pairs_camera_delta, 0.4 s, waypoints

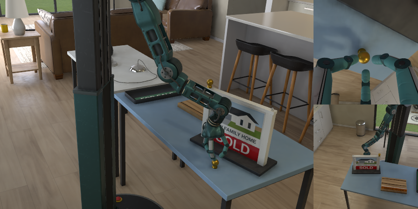R 259 227 1531, 13 97 20, 59 9 -80, 31, tips 0 -26 150, 20 12 150, -19 11 149. Base. Camera 890, 3 -91 -41

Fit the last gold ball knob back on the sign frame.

position x=+0 y=+24 z=+9 grip=+11 thumb thumb_x=+0 thumb_y=-4 thumb_z=+2 index index_x=+5 index_y=+3 index_z=+3 middle middle_x=-6 middle_y=+3 middle_z=+3 | base forward=+1 left=+0 turn_left=+0.0
